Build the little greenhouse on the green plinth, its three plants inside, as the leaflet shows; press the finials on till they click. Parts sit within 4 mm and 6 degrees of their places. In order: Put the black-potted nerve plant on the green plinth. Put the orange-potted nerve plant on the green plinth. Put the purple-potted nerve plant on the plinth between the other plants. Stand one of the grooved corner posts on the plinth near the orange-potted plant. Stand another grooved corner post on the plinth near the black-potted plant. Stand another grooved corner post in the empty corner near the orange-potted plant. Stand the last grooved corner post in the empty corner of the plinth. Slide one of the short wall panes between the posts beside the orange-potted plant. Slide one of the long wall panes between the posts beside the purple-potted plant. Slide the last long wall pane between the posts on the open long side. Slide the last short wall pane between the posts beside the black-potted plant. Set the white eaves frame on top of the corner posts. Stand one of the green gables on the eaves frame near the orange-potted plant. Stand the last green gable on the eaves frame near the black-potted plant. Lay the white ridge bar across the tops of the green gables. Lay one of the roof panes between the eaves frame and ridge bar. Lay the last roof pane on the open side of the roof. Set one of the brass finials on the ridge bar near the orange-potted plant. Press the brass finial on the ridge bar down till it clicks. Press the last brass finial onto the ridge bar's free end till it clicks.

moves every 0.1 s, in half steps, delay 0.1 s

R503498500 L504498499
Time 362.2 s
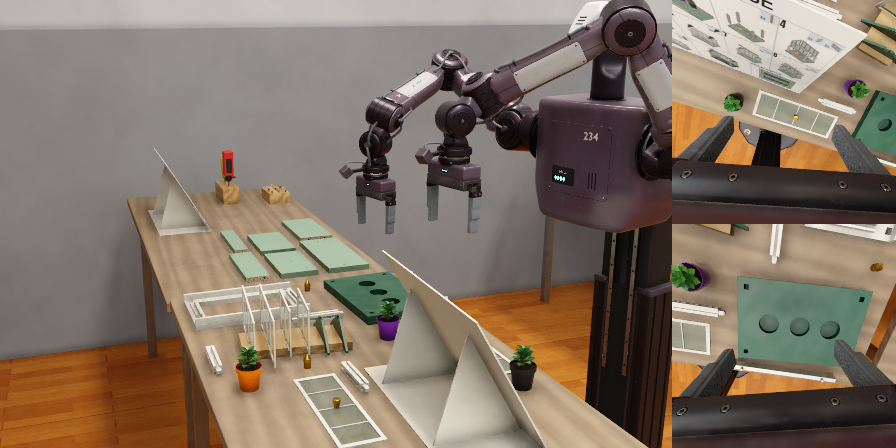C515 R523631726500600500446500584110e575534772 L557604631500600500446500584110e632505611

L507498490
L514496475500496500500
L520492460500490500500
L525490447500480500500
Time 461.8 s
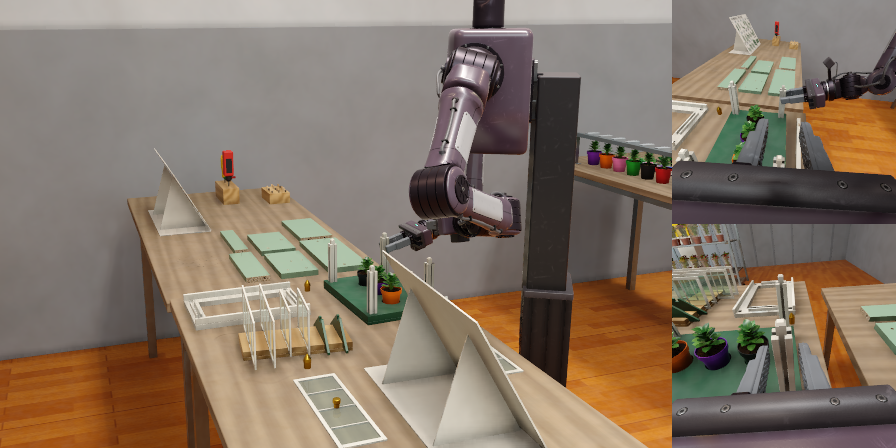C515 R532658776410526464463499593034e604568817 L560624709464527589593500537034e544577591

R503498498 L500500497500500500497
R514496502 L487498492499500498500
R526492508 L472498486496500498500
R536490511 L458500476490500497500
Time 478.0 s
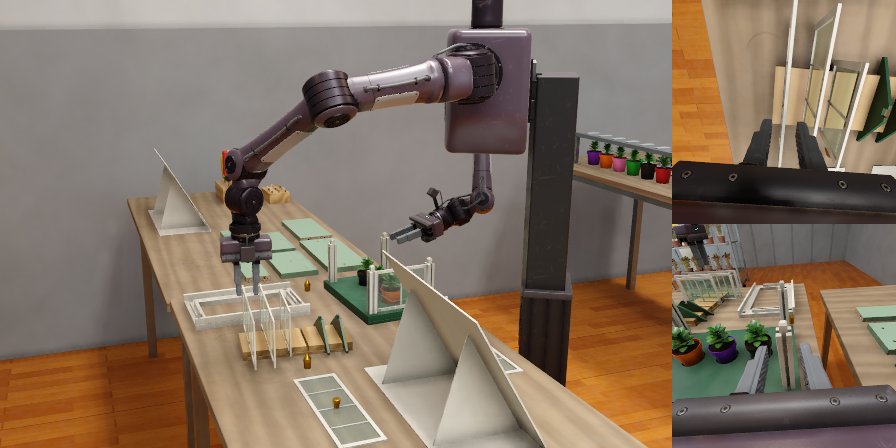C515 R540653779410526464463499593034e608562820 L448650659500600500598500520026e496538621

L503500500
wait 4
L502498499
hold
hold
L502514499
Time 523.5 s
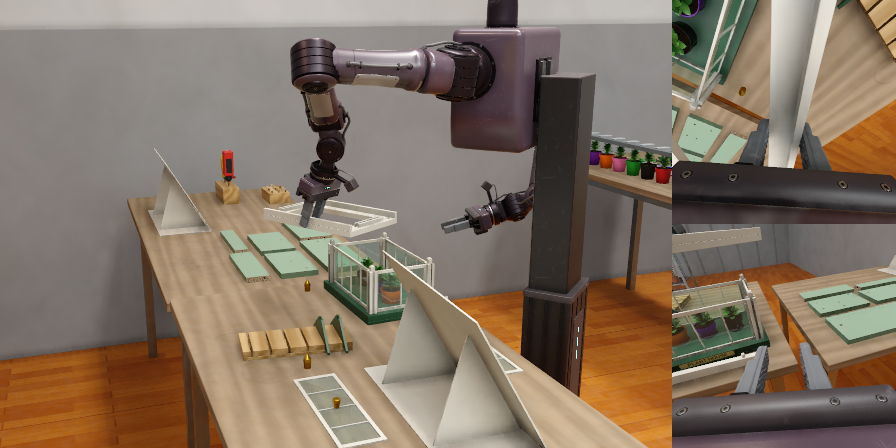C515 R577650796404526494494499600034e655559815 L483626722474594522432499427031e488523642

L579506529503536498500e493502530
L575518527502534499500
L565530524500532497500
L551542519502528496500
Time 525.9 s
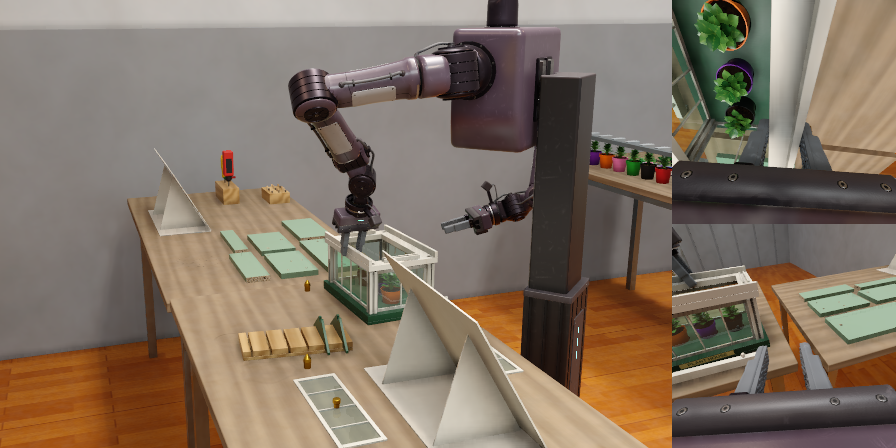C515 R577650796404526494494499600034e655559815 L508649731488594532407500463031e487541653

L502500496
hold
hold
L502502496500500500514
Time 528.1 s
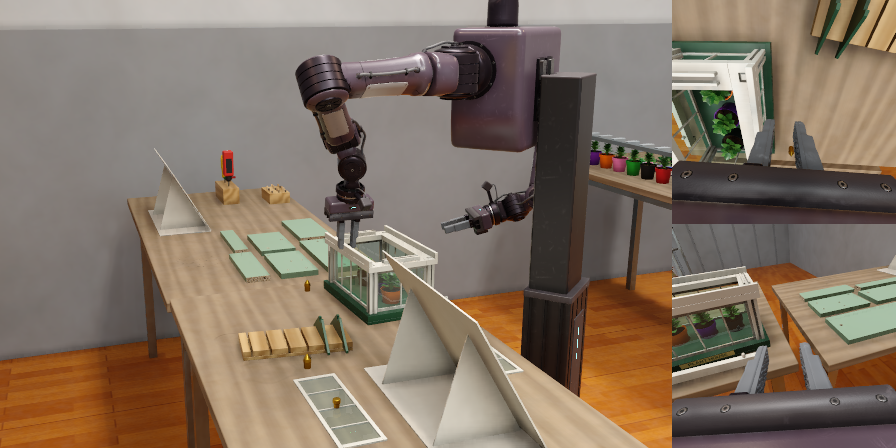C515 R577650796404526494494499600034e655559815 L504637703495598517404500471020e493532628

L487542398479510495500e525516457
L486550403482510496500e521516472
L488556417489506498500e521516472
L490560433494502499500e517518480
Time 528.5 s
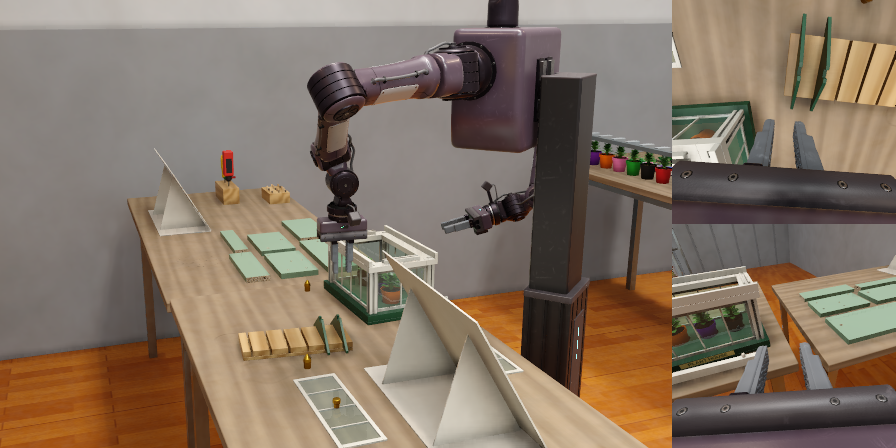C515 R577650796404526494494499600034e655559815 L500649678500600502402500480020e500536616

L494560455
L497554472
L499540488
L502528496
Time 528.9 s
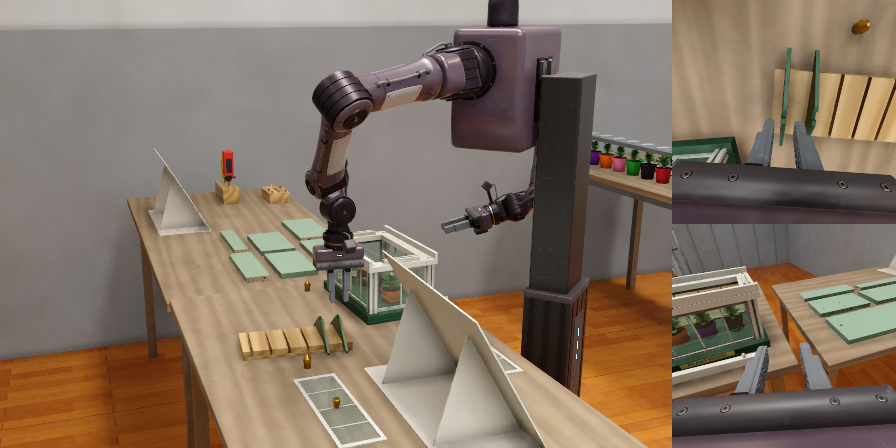C515 R577650796404526494494499600034e655559815 L499660670501600500402501480020e501539615

L502514499
L502504499
hold
hold
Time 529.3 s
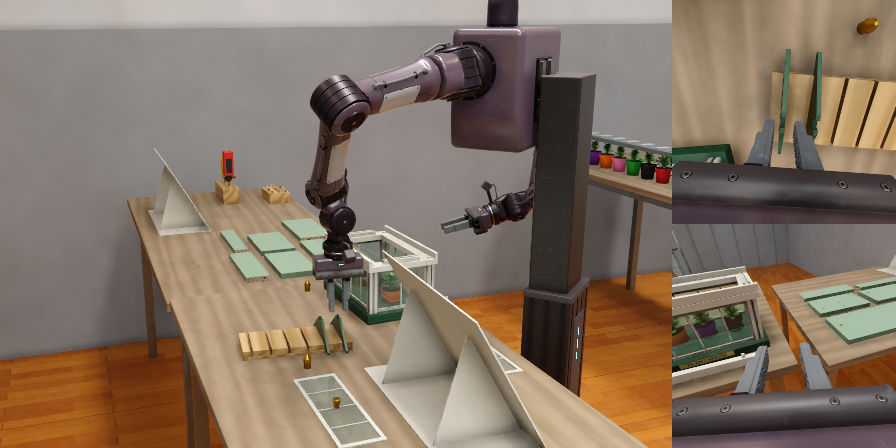C515 R577650796404526494494499600034e655559815 L499664669500600500402500480020e500540617

L502498499
hold
L501498502
hold
hold
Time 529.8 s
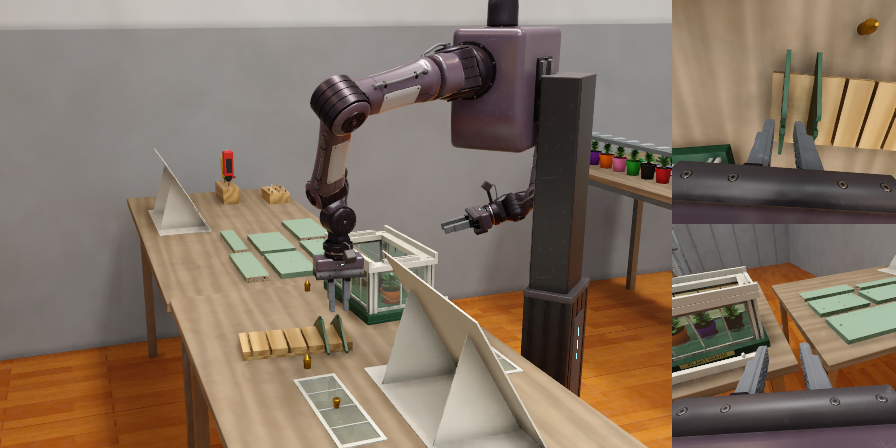C515 R577650796404526494494499600034e655559815 L499664670500600500402500480020e500540617

hold
L502516499
L502532499
L503534500
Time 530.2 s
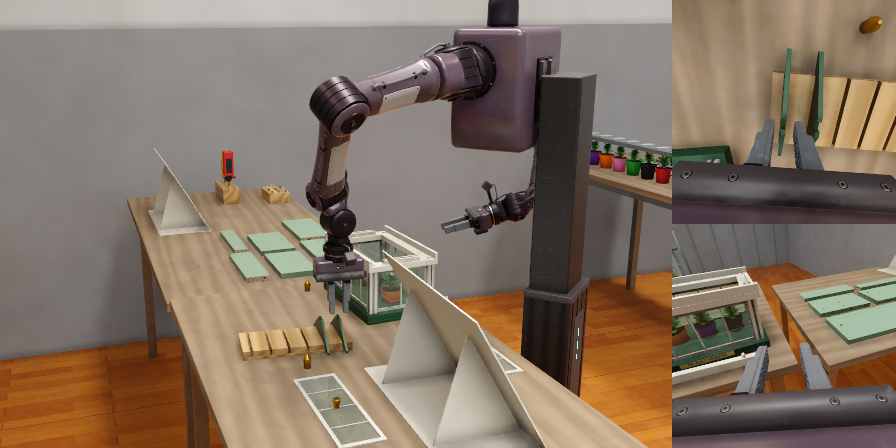C515 R577650796404526494494499600034e655559815 L499667670500600500402500480020e500541618

L500532500
L502530499
L503526498
L502522499
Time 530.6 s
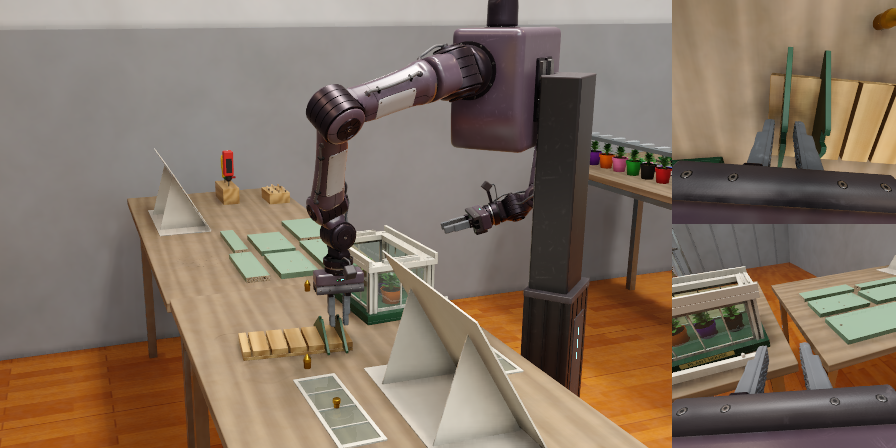C515 R577650796404526494494499600034e655559815 L499674670500600500402500480020e498545622

L502518499
hold
hold
L500500500501500502479
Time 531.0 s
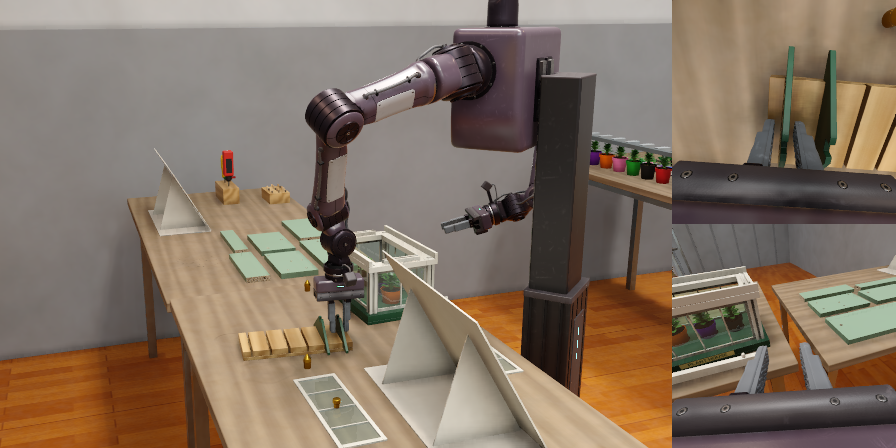C515 R577650796404526494494499600034e655559815 L499677670500600500402500480020e498547624

hold
L502498499500500500500
L502498499
hold
hold
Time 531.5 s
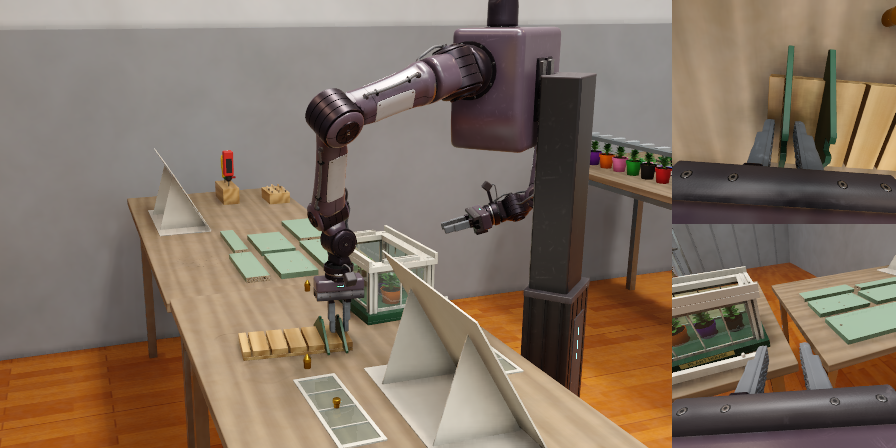C515 R577650796404526494494499600034e655559815 L499677670500600500402500480012e498547624

hold
hold
L502498499
L502488499
L500476497
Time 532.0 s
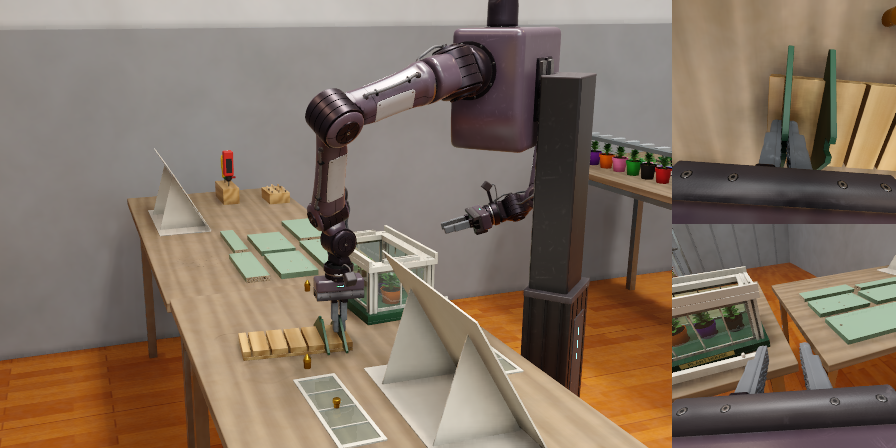C515 R577650796404526494494499600034e655559815 L499677670500600500402500480005e498547623

L502466499
L503458500500498500500
L506448505500490500500
L511442512500480500500
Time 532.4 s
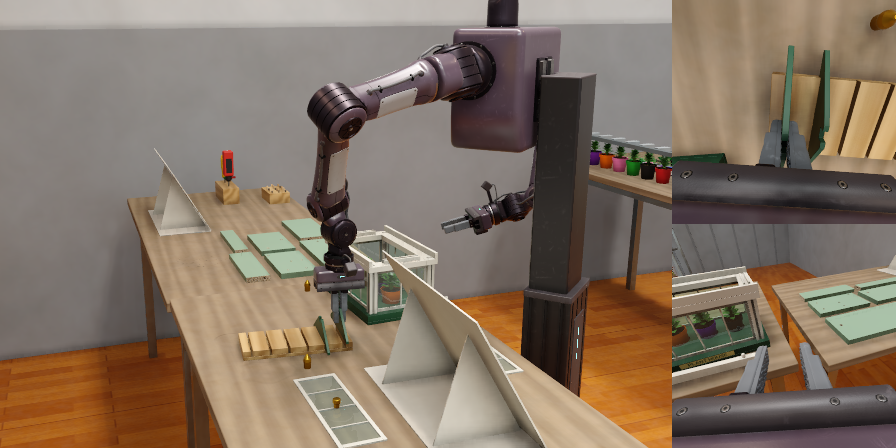C515 R577650796404526494494499600034e655559815 L499670670500600500402500479005e499544620

L516446515500470500500
L519452519500466500500
L518454521500464500500
L521456522499464498500
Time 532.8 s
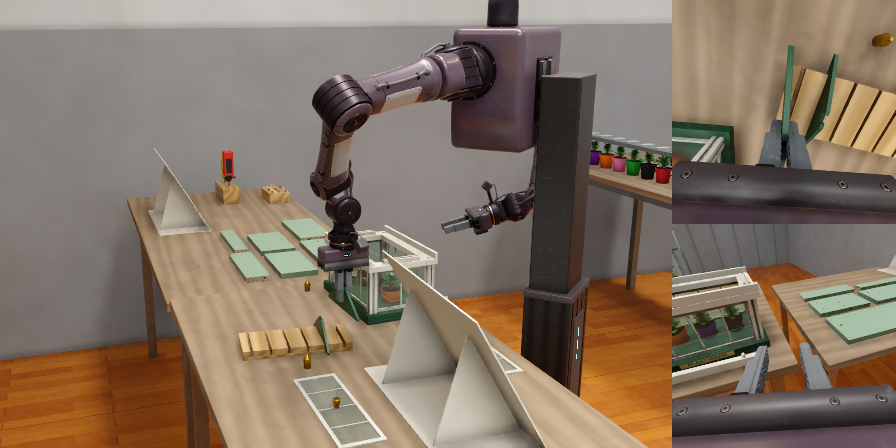C515 R577650796404526494494499600034e655559815 L503657674500600501410500456005e501539615

L521458522499464498500
L521460525500464500500
L522460526500462500500
L525460527500462500500
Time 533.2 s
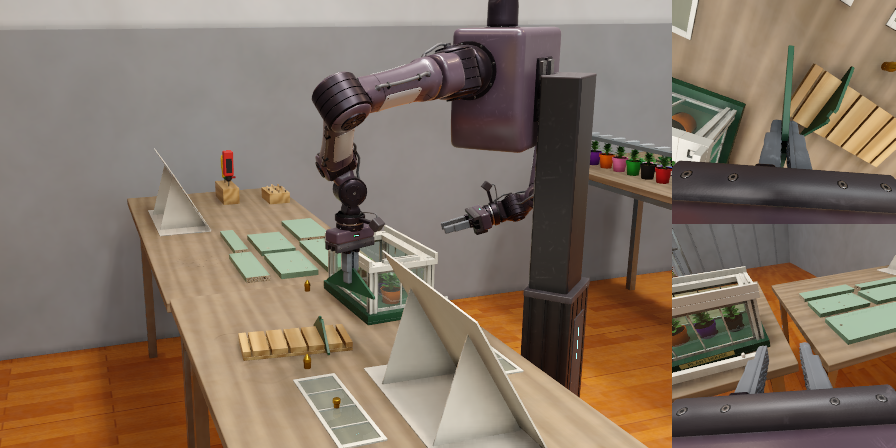C515 R577650796404526494494499600034e655559815 L507648680500600500426500433005e500539616

L525462527500464500500
L525464527500464500500
L524464529500464500500
L527464530500464500500e477494537
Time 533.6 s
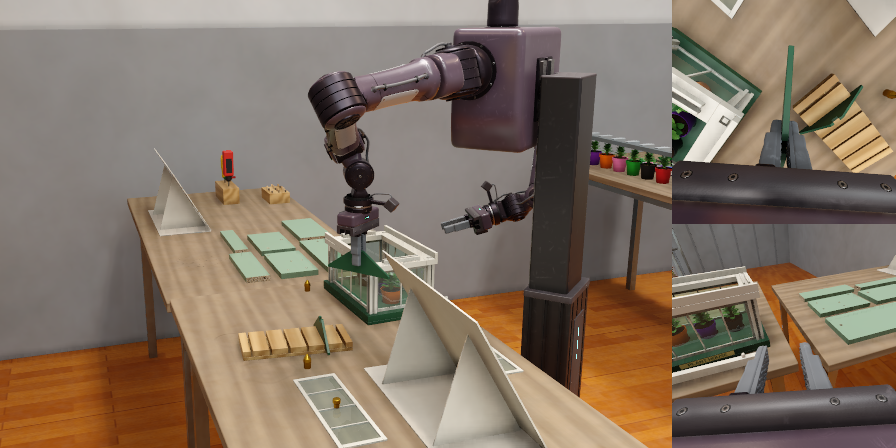C515 R577650796404526494494499600034e655559815 L512639686500600500448500415005e497539621

L529466529500462500500
L529466529500462500500
L530468530499462498500
L533472531499464498500e475492553
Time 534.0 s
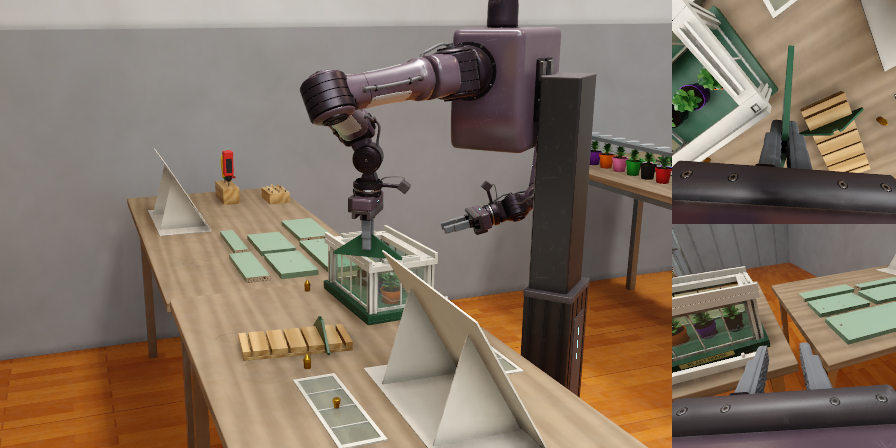C515 R577650796404526494494499600034e655559815 L517632692500600500470500404005e494538627

L534476532500464500500e472478563
L535478531500462500500e474470569
L539482529500462500500e477466574
L541488529500464500500e481476576
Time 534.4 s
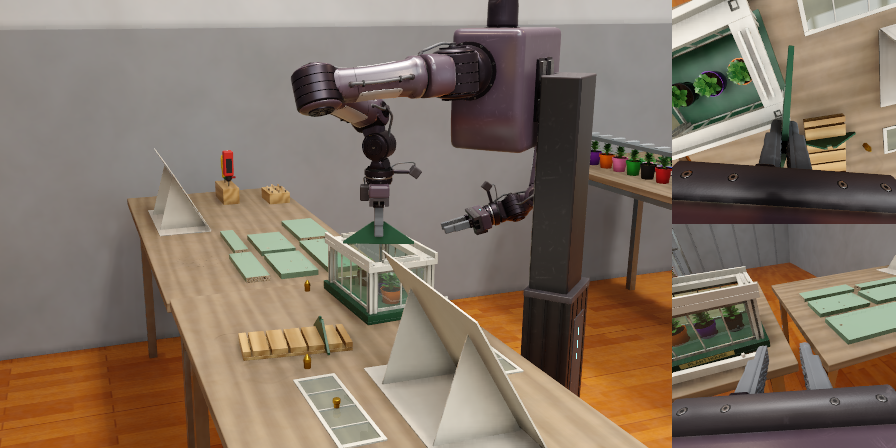C515 R577650796404526494494499600034e655559815 L526626700500600500502500400005e487532645

L540496528500464500500e491498572
L541504525500466500500e493506568
L539518519502472499500e498504561
L534528512502478499500e502510553
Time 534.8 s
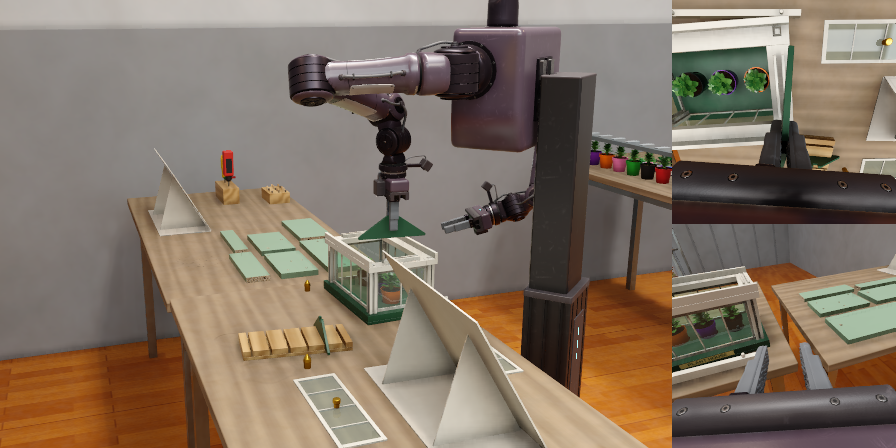C515 R577650796404526494494499600034e655559815 L534626706500600500525500403005e486532657

L522532506500486500500e502524533
L510532500500492500500e502524513
L503528498
L502522496
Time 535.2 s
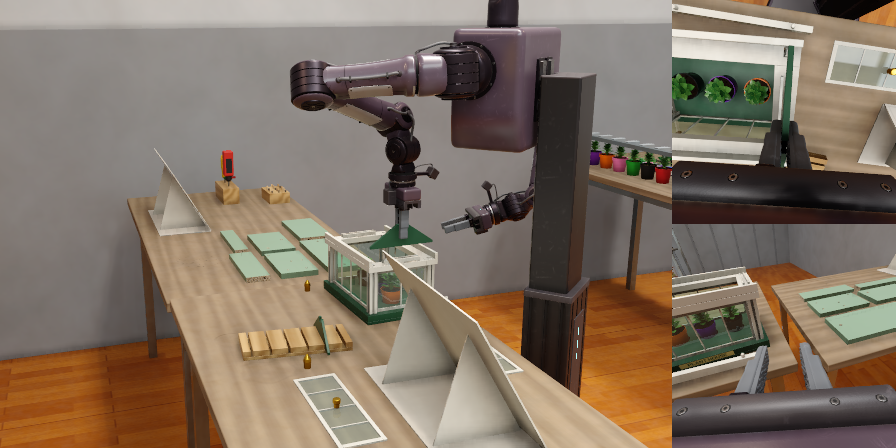C515 R577650796404526494494499600034e655559815 L539633708500600500537500407005e486535665

L500510497
hold
hold
hold
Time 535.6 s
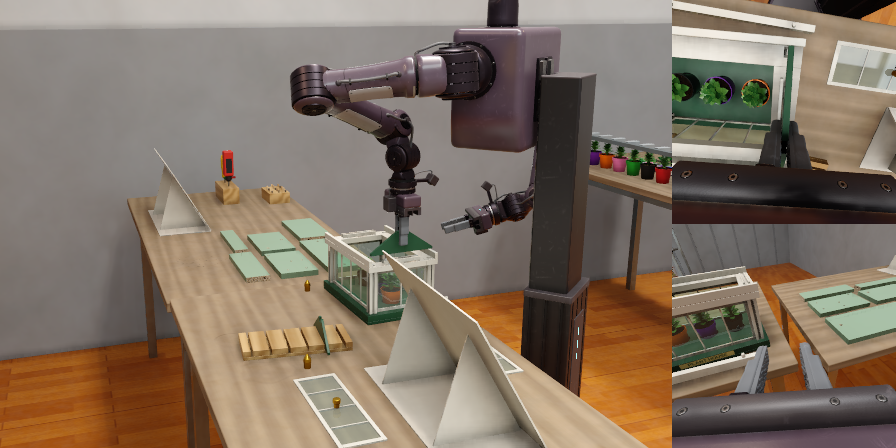C515 R577650796404526494494499600034e655559815 L539636708500600500537500407005e486537665

L500500500491500492500
L500504500483500483500
L498506501478500484500
L498508501479500488500
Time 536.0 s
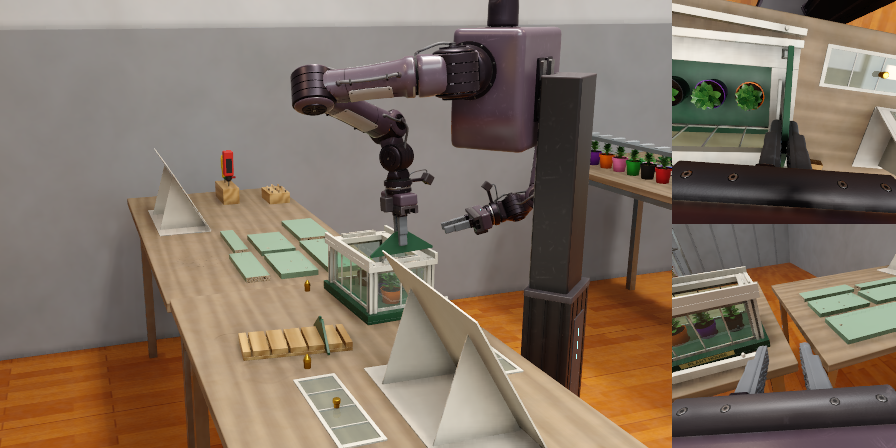C515 R577650796404526494494499600034e655559815 L538637709509599489536486408005e486538668

L497506500482500493500
L496504498489500496500
L499504498494500502500
L500506497496500508500
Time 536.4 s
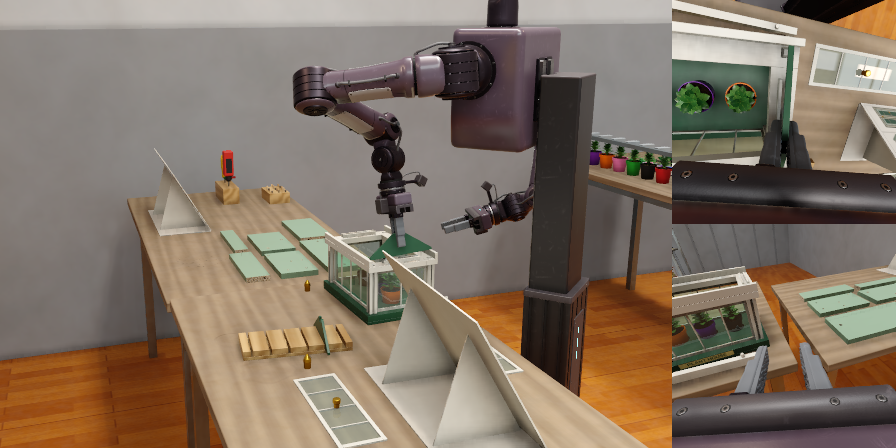C515 R577650796404526494494499600034e655559815 L538638709512597479536476410005e487539673

L502508496498502507500
L503508498
L502504499
L500502500503500500500
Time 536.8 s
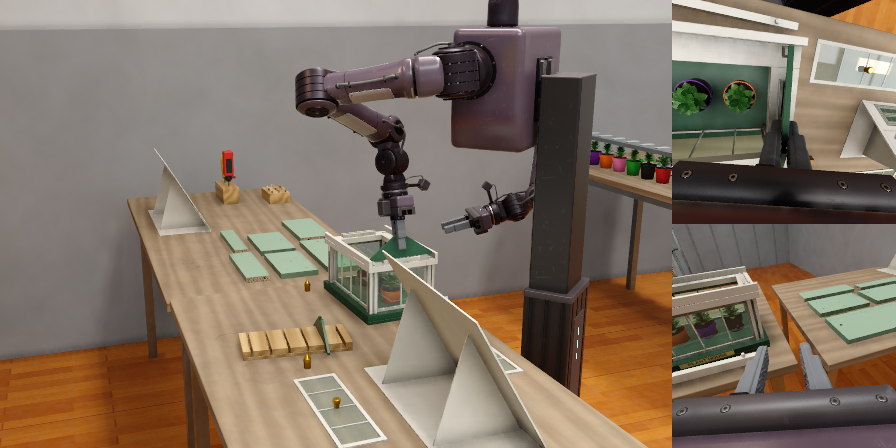C515 R577650796404526494494499600034e655559815 L538640709509597478536476410005e488540676

L499504498512500506500
L501504494522500509500
L502504493527500510500
L502504493527500510500
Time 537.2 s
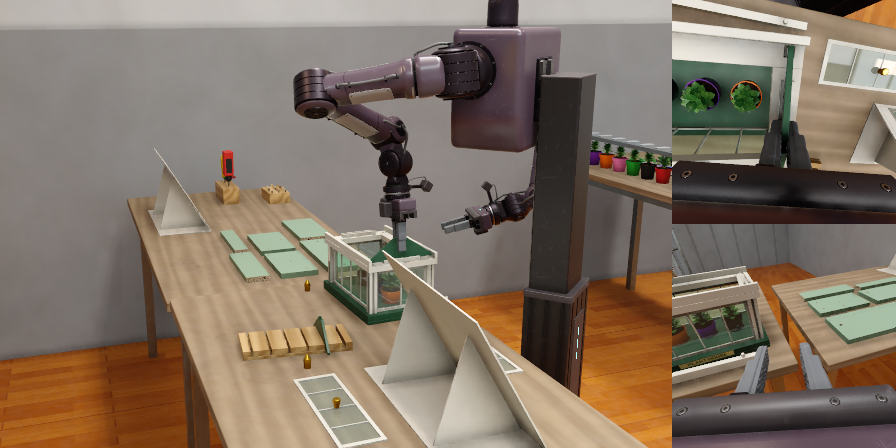C515 R577650796404526494494499600034e655559815 L538641709505599489537488408005e487540672

L502506493518500507500
L502506496508500504500
hold
hold
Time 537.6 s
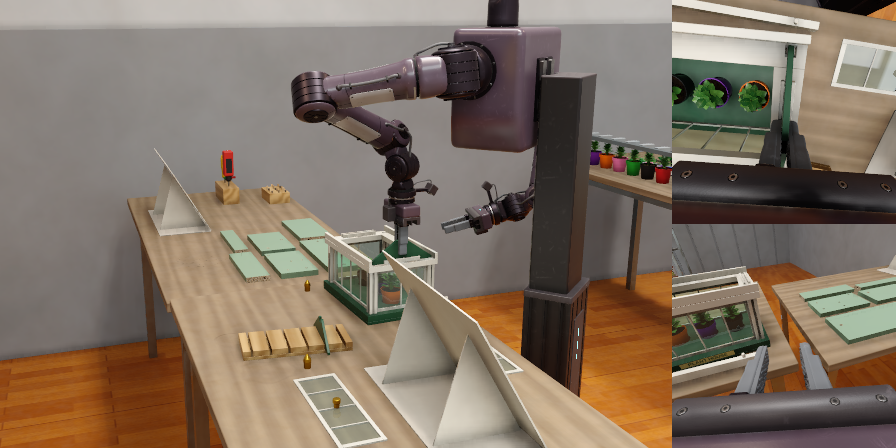C515 R577650796404526494494499600034e655559815 L538642709500600500537500407005e487541666

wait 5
L502502496
hold
hold
L502502496500500500513
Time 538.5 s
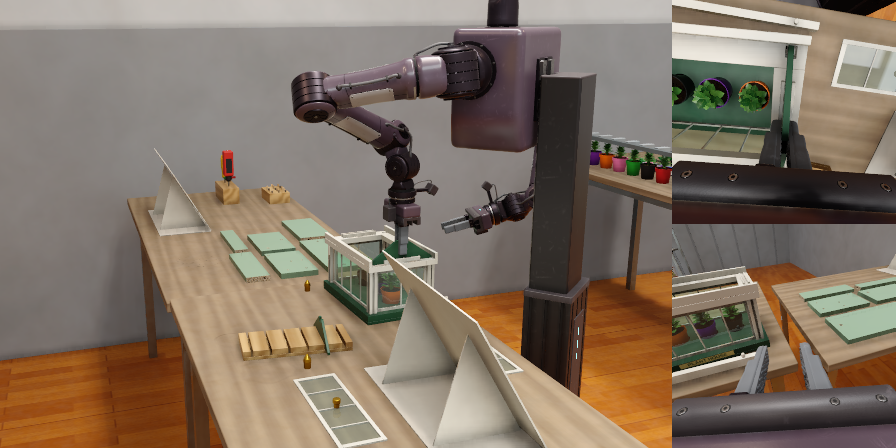C515 R577650796404526494494499600034e655559815 L538642709500600500537500407005e487541666

hold
hold
hold
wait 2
L500490497
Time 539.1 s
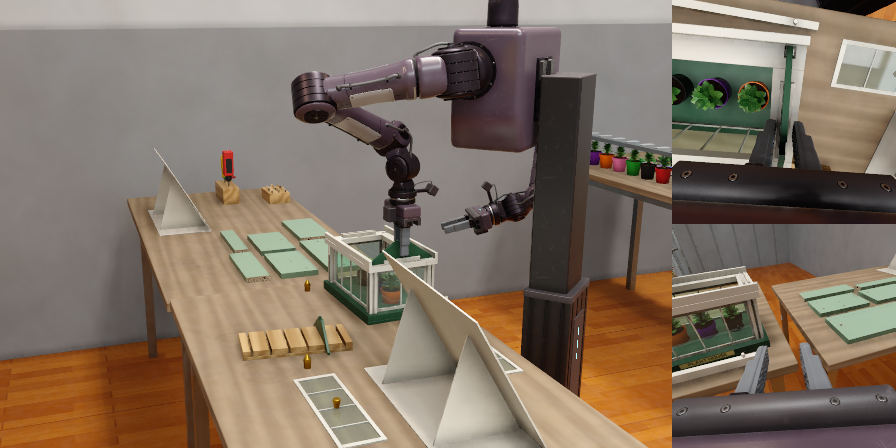C515 R577650796404526494494499600034e655559815 L539642708500600500537500407018e487541666

L500476497
L500462497e494472499
L499450496e494462499
L493450490500496500500
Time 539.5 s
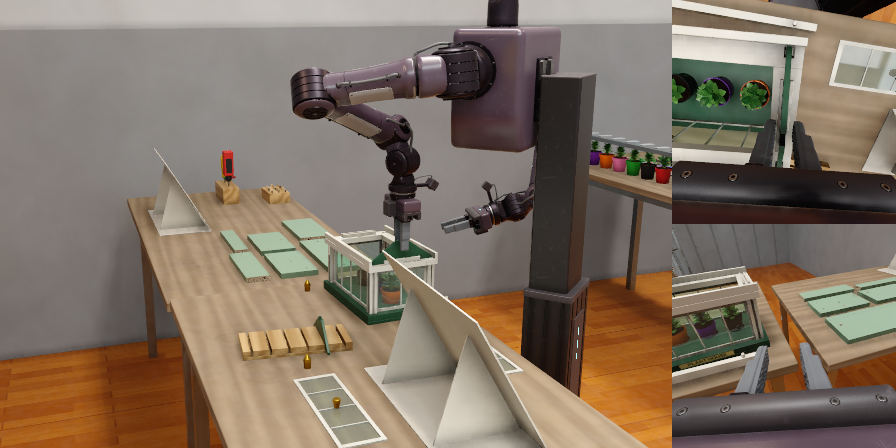C515 R577650796404526494494499600034e655559815 L539636708500600500537500407018e486536665

L480456480500490500500
L467472469500482500500
L457492462500474500500
L455506459500466500503
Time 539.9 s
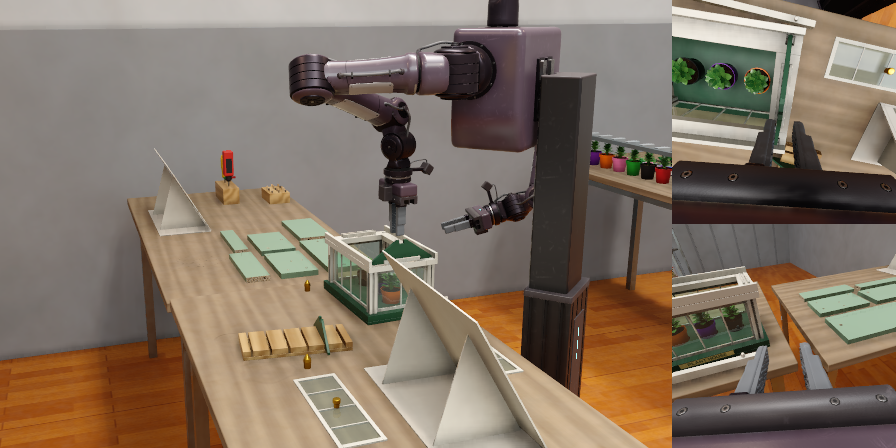C515 R577650796404526494494499600034e655559815 L534628705500600500544500410018e486531657

L455514459500464500500
L455522459500464500500
L456526460500462500500
L457526462500462500500
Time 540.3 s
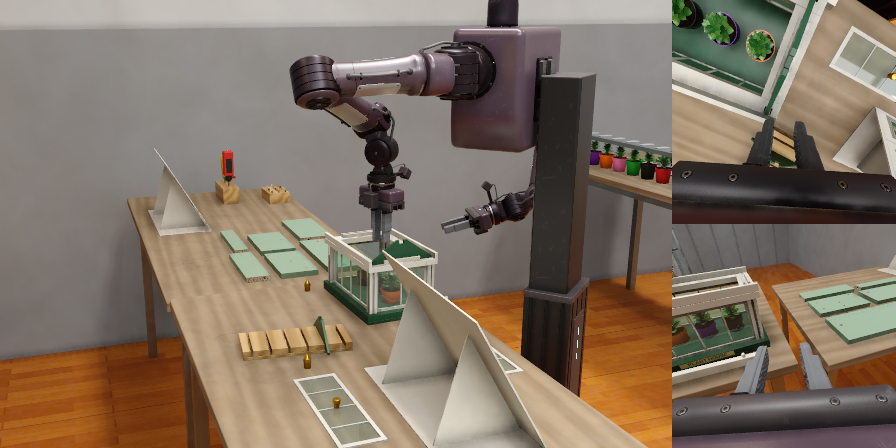C515 R577650796404526494494499600034e655559815 L524631696500600500566500425021e489532639

L458528464500464500500
L460530462500464500500e521502455
L458532464501462502500e520500460
L458532464501462502500
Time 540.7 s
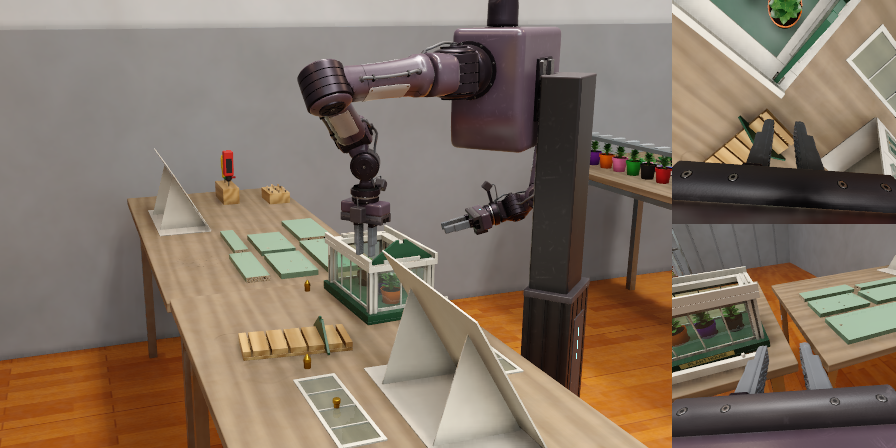C515 R577650796404526494494499600034e655559815 L514638688501600500585500447021e494533626

L460532462500464500500
L461532464500464500500e521516472
L461534467500464500500e516514478
L461534464500464500500e514510482
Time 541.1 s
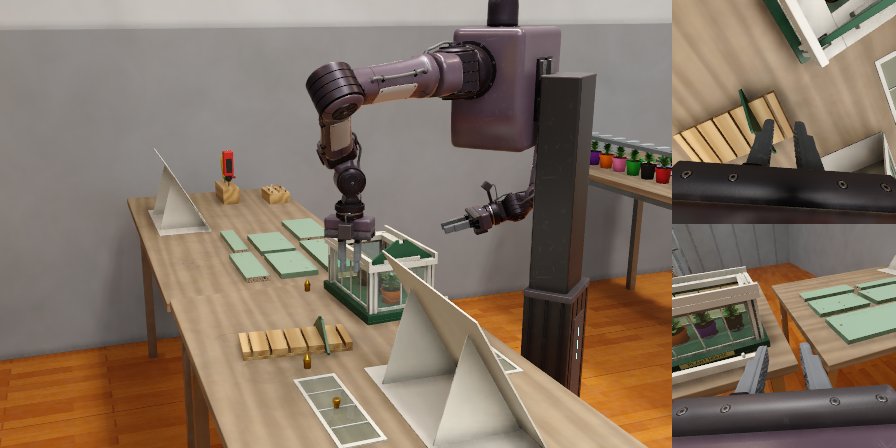C515 R577650796404526494494499600034e655559815 L504646680500600500597500478021e499535617

L461532467500462500500
L463534467500464500500
L465532469500466500500
L466534471500472500500
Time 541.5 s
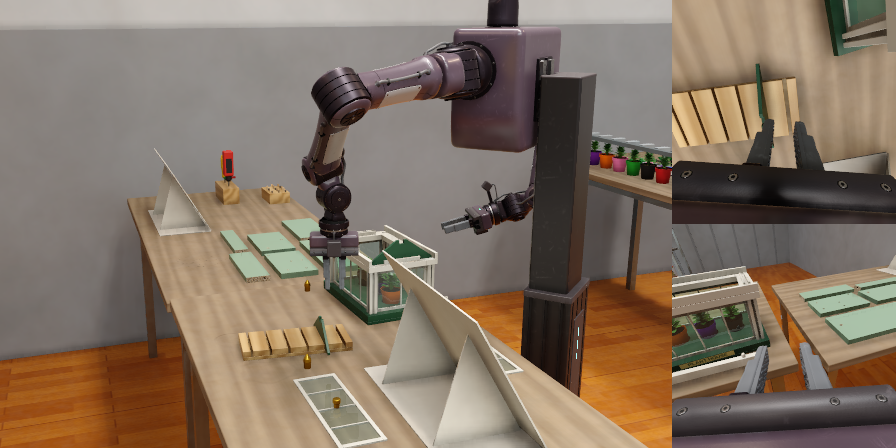C515 R577650796404526494494499600034e655559815 L495654672501600500600499506021e501537615

L470536473500480500500
L479536478500486503500
L492530489
L500520497500500500500
